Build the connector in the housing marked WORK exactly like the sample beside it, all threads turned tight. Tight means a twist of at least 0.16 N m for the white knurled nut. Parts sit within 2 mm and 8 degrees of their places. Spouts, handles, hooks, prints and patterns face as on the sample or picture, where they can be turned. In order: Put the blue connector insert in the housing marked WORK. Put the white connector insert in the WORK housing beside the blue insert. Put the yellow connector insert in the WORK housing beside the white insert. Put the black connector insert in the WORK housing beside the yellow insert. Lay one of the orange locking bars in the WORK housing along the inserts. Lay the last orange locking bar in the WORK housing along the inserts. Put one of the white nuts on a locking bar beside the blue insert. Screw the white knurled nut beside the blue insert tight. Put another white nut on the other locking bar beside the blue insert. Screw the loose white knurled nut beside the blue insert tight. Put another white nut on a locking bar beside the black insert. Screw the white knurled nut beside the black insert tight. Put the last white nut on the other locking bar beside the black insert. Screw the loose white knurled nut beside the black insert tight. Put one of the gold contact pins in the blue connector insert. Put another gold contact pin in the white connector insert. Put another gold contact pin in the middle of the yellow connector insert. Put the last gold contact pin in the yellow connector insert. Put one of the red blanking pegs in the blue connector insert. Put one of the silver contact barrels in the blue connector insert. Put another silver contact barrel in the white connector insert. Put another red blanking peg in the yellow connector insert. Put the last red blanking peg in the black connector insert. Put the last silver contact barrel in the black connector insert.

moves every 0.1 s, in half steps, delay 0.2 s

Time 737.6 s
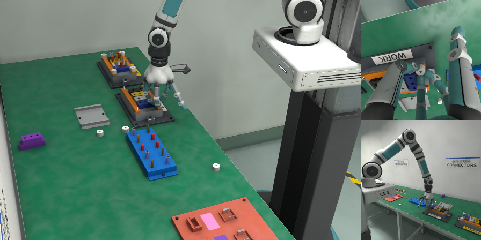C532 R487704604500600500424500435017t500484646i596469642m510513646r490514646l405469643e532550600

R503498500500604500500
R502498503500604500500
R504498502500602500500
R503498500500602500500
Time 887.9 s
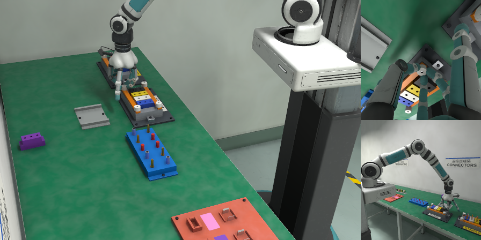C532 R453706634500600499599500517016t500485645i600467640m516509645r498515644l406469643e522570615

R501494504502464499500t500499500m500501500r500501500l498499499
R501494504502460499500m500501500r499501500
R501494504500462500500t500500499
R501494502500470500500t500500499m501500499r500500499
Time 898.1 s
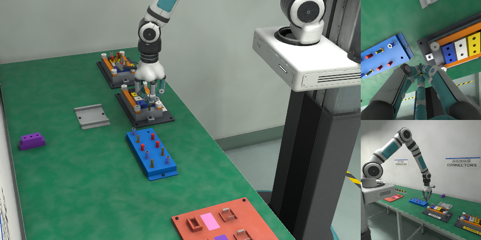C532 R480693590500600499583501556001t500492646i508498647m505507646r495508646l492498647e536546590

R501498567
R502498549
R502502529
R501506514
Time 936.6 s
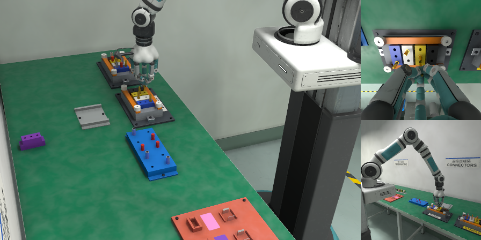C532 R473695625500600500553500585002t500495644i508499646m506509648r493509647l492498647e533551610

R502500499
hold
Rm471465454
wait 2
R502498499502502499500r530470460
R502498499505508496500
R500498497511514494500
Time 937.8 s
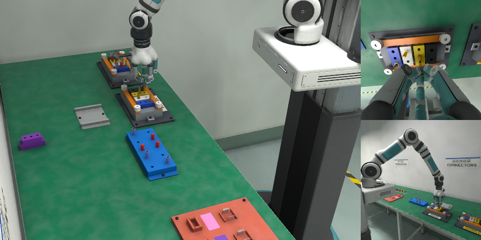C532 R473695625504600507560492580002t500495644i508500646m506509649r492508647l492499647e531553608

R503510500
R503508500
Rr531471461
hold
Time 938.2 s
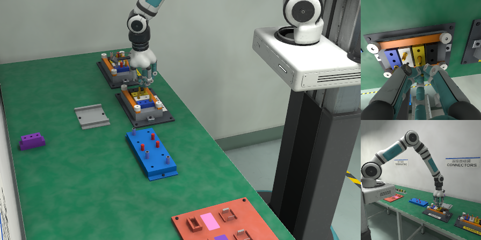C532 R473698625506599509562489578002t500495644i508500646m506509649r492508647l492499647e530554607

hold
hold
hold
hold
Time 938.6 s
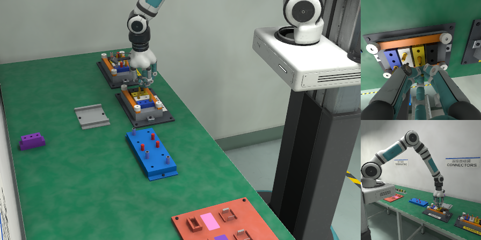C532 R473698625506599509562489578002t500495644i508500646m506509649r493508647l492500647e530555607

R502506499
R502510499
R502512499
R502512499m470464453
hold
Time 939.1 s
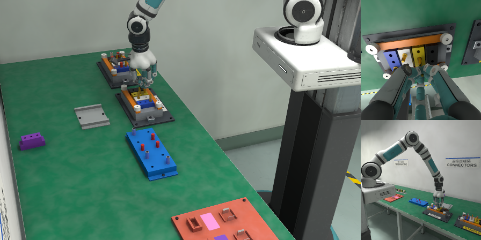C532 R472699625506599509562489578002t500495644i508500646m506509649r493509647l492500647e529555607

hold
hold
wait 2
R503510498
R505510496
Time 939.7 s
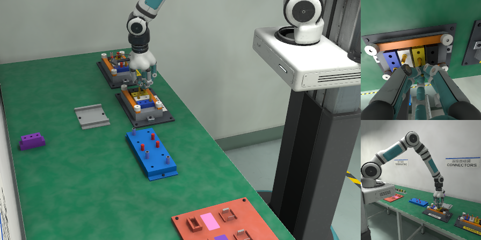C532 R472699624506599510562489578002t500495644i508500646m506509649r493509647l492500647e529556607

hold
R504508499
hold
Rr531471461
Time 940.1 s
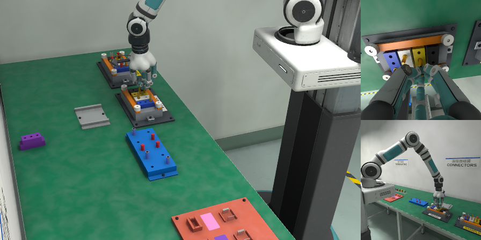C532 R472699624506599510562489578002t500495644i508500646m507509649r493509647l492500647e529556607

Rt500520485i468508473m475470468r523473472l533508472
R504504499t500507496i488503493m490488492r510491493l513503493
R503500500t500499500i499500500m499500500r500501500l500499500
Ri500500499m500500499
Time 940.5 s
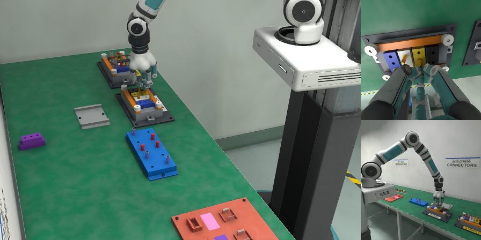C532 R472699624506599510562489578003t500495644i508500646m507509649r493509647l492500647e529556607

Rt500500499i500500499m500500499r500500499l500500499
R504500502t500497500i502498499m501501498r499501499l498499499
Rt500495500i503498499m502502498r498502499l496498499
R505498504t500495501i502498499r499501499
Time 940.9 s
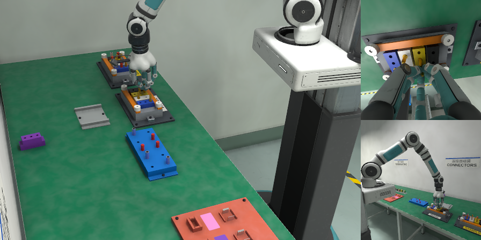C532 R472700624506599509562489578008t500493645i511499647m508512649r492511648l489499648e529556607

R505494504498498501500t500496501m501501499
R504490502495494504500t500497502i501499500
R504486502494492505500i501499500m500499500r501499500l500499500
R504482502491490504500m499499500
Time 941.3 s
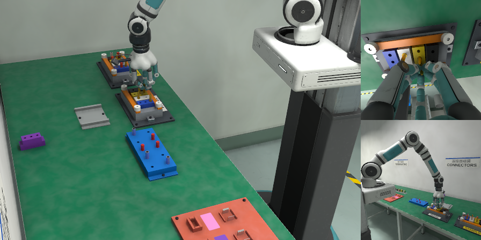C532 R473699625505599508561490578014t500488645i513497646m510513647r491513647l486497647e529555607

R502478503491488504500t500499500i500499500
R501478502494490505500
R503484500495494504500
R503488500496496501500m500499499
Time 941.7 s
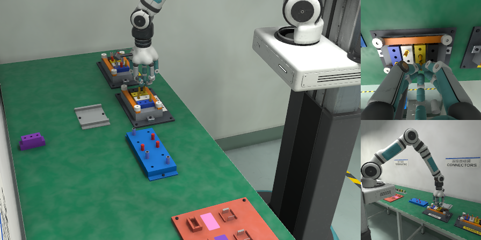C532 R473695625501600503555497584013t500486646i514496646m509513647r491512647l486496647e532552609

hold
R501496502498500501500
R503498500
hold
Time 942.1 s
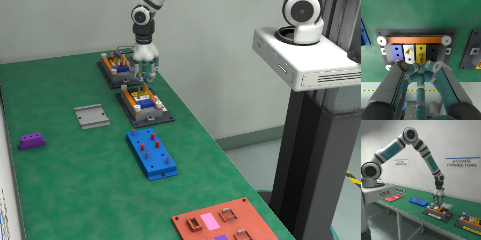C532 R473693625501600500553500585013t500486646i514496646m509512646r491512647l486496647e534550610

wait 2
Rt500503500i497500500m498498500r502497500l504501500
Rt500504500i496501500m497497500r503496500l505501500
Rr503496500l505501500
Rt500505500i495501500m497496500r504495499l506502499
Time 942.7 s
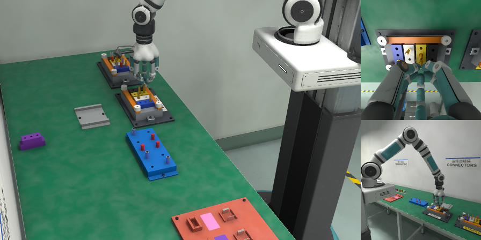C532 R473693625500600500553500585012t500486646i513496646m509511646r492511647l487496647e534550610

Rt500505500i495502500m497495500r505494501l508502501
Rt500506500i494502500m496495500r505493501l508503501
Rt500506499i492503501m495493501
Rt500507496i491503495m494492495r507489495l513504495
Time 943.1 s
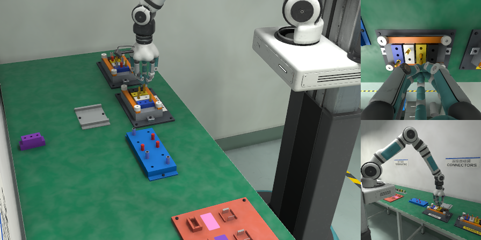C532 R473693625500600500553500585006t500489648i511497648m507509648r494509649l489497649e534550610

Rt500508495i490503493m493491493r508488494
Ri490503493m493491493
R500500500t500508496
R500502500m494492495r508490494
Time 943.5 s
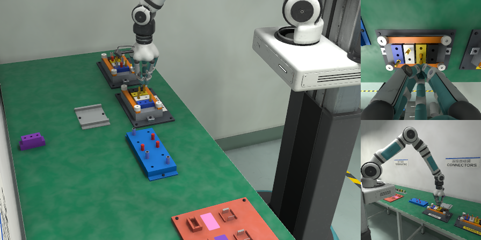C532 R473693625500600500553500585004t500490648i510497650m506508650r495508652l491497651e534550610

R502504499i491503495l510504495
R503508500t500507496
R503508500r508490494
Rm494492495
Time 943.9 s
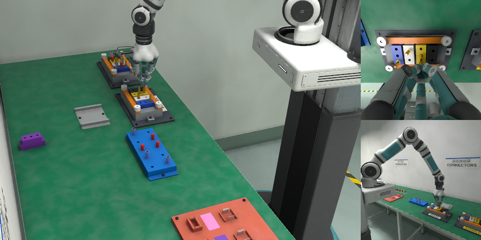C532 R473694625500600500553500585004t500490648i510497649m507508650r495508651l492497651e534551610

R503504500t500506496i492503495m495491495r508489493l509504495
R503508500m496493496
R503512500i493502496m495493496r507490494l508503496
R504514499t500505497i494503496m494494496r507490494l507503496
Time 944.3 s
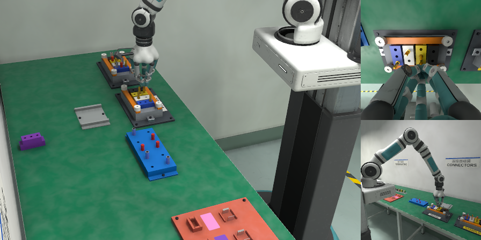C532 R473696625500600500553500585002t500491648i510498649m506507649r497508651l493499650e533552610

R506518498t500507497i490505494m491491494r509487493l510505495
R506520498r508486492l511504494
R504520499
R504520499i490505495r507486493l512503494
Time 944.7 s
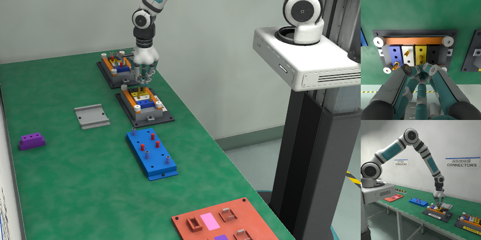C532 R473697625500600500553500585002t500492647i509497648m508506649r498509651l494499650e532552610

R504518499t500506497i490505495l513503493
R504522499t500507497
R506526498i489505495
Ri490505495l512503493
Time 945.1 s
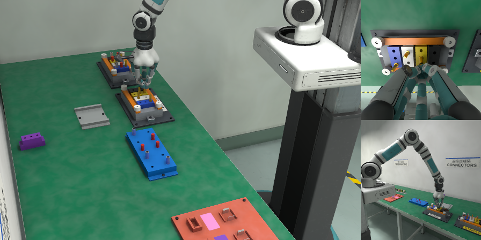C532 R473698625499600500553500585000t500493647i508496648m507505649r498508651l493500650e531553610

Ri489505494l514502493
hold
hold
hold
R506520501t500503498i494502497m495496497r503493497l507501497
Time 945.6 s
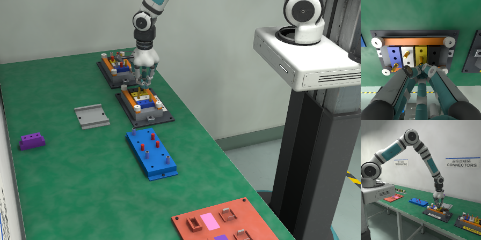C532 R473698625499600500553500585000t500494647i508497648m507505649r498508651l493500650e531553610

R504514499t500499500i499500500m500499500r499500500l499500500
R503508500i500500499m501501499r500501500l499500499
R503500500i500499499r499501499l498499498
R501496502t500499499i500500498m500501498r496505500
R501492502t500499500m500501499r497503498l498500498
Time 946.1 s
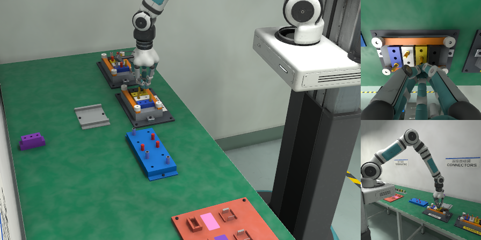C532 R473698625500600500553500585002t500492647i510496650m508506650r498509651l492500650e532553610

R503482500t500495500i503500499m501504499r495505497l496498498
R503472500t500493500i505500499m501505499r494504497l494497498
R502470499m499504499r495502498l496497499
R502474499t500497500i502501499m499502499r497500499
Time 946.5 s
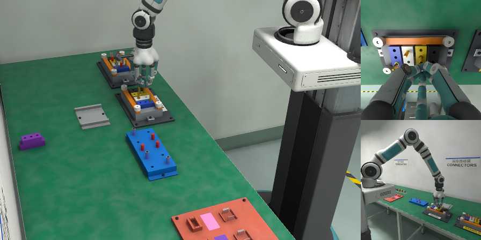C532 R473696625500600500553500585008t500490647i512495648m510509649r496512649l489499648e533552610

R503482500i500500499r499499499l500499500
R501490502
hold
hold
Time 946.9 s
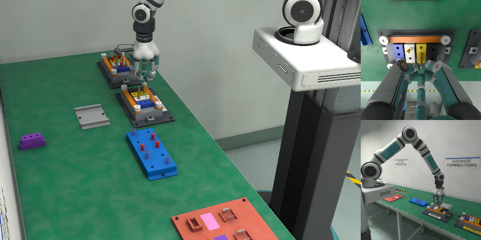C532 R473691625500600500553500585015t500485647i515496647m509512647r491513647l485496647e535549610

Rr499500500l500499500
Rt500489504i513496505m506509504r493508504l488496504
Rt500465507i547485508m520529507r479528507l455485507
Rt500440504i572477499m530542506r469543506l420474494
Rt500442497i580474481m536550497r463551497l422475484
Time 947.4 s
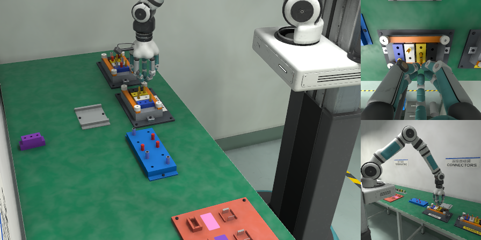C532 R473691625500600500553500585018t500483648i516495647m510513648r490514647l484495648e535549610

Rt500458492i558481475m528538492r473538492l447483480
Rt500479493i529490483r484522492
Rt500491497i512496491r494509496l488496491
Ri507498494l490497492
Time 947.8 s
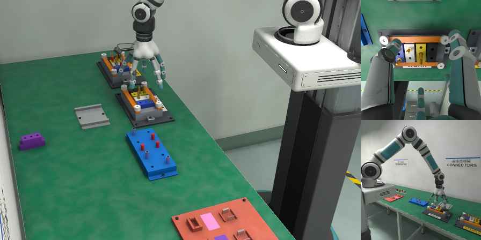C532 R473691625500600500553500585144t500418650i598468641m546563651r453564651l402468641e535549610

Rt500500501
Rt500506501m497496501r502497501
Rt500524507m488484506r511484506
Rt500531507r511484505
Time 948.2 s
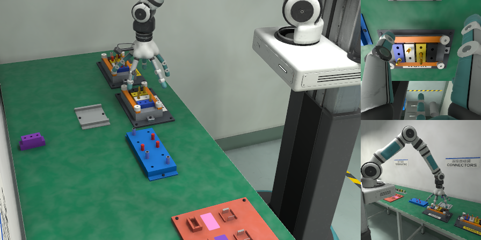C532 R473691625500600500553500585158t500409647i612464630m553573646r447573647l389464631e535549610

Rt500531505m488484504r512484504
Rt500526502m488484503r512484503
Rt500519499m488484501r512484501
Rt500514498m488484500r512484500
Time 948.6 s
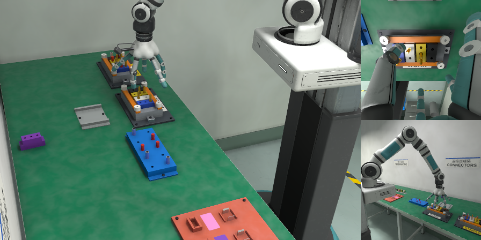C532 R473691625500600500553500585120t500439654i613464629m542558652r458558652l387464629e535549610

Rt500510497m489484499r512484499
Rt500511495m489485497r511485497
Rt500511494m492488497r508488497
Rm494492497r506492497
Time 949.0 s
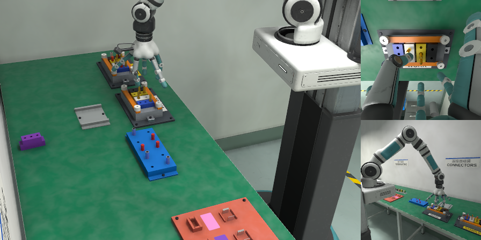C532 R473691625500600500553500585074t500460652i613464629m528539653r472539653l387464629e535549610

Rm495494497r504493497
Rm496495497r504495497
R502498496500498500500t500503500m494492497r506492497
R504498492t500507500m495493498r505493498
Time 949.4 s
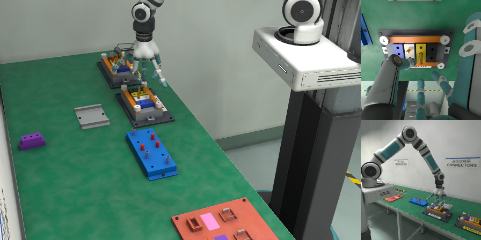C532 R473691625500600500553500585047t500471647i613464629m519527649r481527649l387464629e535549610

R506498478500496500500t500510500
R509498456500492500500t500505500m497496500r503496500
R514498426500486500500t500505500m498496500r503496500
R519498400500482500500m498496500
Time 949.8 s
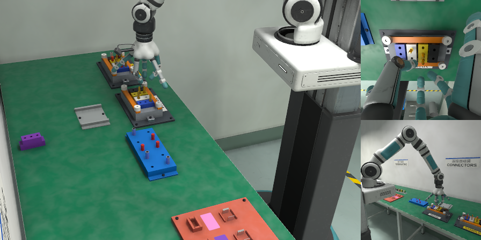C532 R473691623500600500551500586030t500477647i613464629m513519646r486519646l387464629e535548608

R521498383500478500500t500506497i499500501m497496498r503496498l501500500
R522498375500478500500t500501500i500499500m499500500r500499500l500500499
R521500373498478501500i500499500m499500500r500499500l499500499
R521502376498476501500i499500500m500500501r500500501
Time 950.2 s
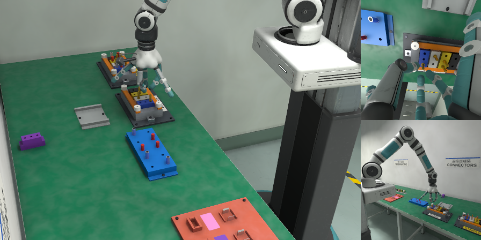C532 R477691602500600500540500592020t500483646i613464629m511515646r489515646l388464630e537545598

R521512383499478498500i500501500
R519528397499480498500
R515542418498484501500
R511548441498490501500
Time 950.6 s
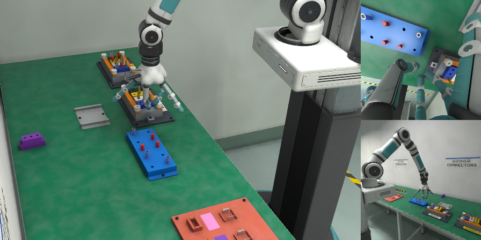C532 R482692575500600501523499597020t500482647i612463630m510515647r489514647l387464629e538545584

R508542464497494500500
R504532482497496500500
R504522495
R502512499
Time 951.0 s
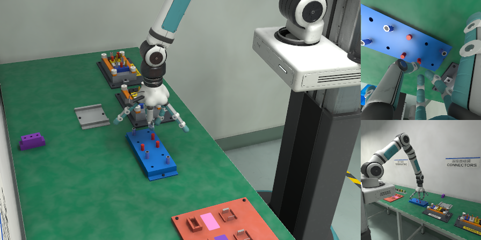C532 R484702560500600501514499599019t500482647i613464629m510514647r489514647l387464629e534551575

hold
hold
hold
hold
